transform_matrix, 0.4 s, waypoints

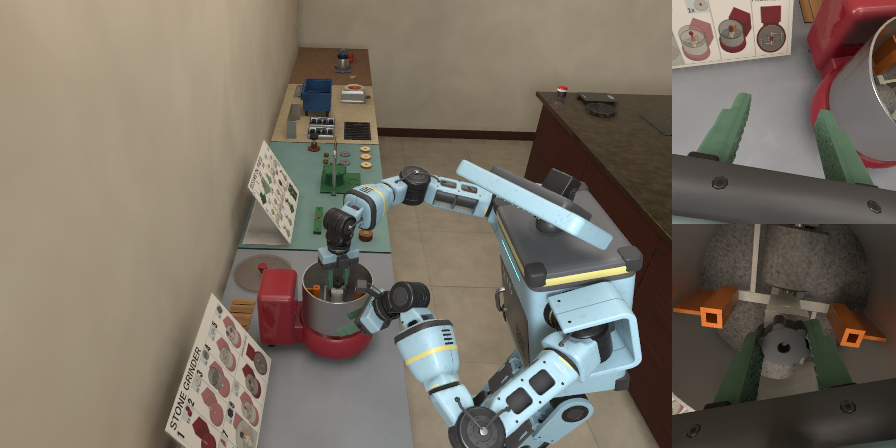R 579 -106 219, 0 2 -100, -93 -38 -1, 37. L 553 130 284, 66 -28 -70, -39 -92 0, 54. Base. Camera 586 1051 1197, 0 -83 -56, -100 -2 2
right matrix: 0.377 -0.926 0.003 0.579 -0.926 -0.377 0.019 -0.106 -0.017 -0.010 -1.000 0.219; gripper: 0.037
left matrix: 0.643 -0.388 0.660 0.553 -0.272 -0.922 -0.277 0.130 0.716 -0.001 -0.698 0.284; gripper: 0.054
base: 0.000 0.000 0.000

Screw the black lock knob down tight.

right matrix: 0.368 -0.930 -0.006 0.579 -0.930 -0.368 0.021 -0.107 -0.021 -0.002 -1.000 0.219; gripper: 0.049
left matrix: 0.643 -0.388 0.660 0.553 -0.272 -0.922 -0.277 0.130 0.716 -0.002 -0.699 0.284
